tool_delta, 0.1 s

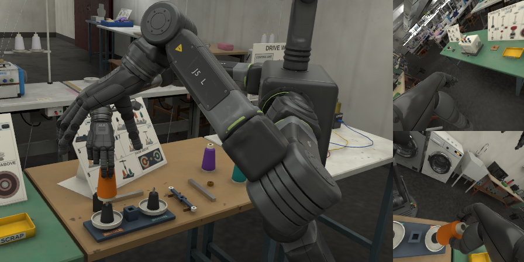R -222 512 1104, 1 100 0, 21 0 -98, 37, tips 16 20 125, 24 71 126, 6 72 125, -10 43 56, -22 42 51. L -142 259 666, 1 100 1, 99 -1 15, 96, tips 15 12 123, 21 -106 124, 4 -106 125, -13 -107 122, -28 -104 102. Base. Camera 711, 2 32 95, 100 -7 0

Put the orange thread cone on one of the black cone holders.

R500500503500500500485t500523495i498488498m500489497r500500500l501499501 B500500500
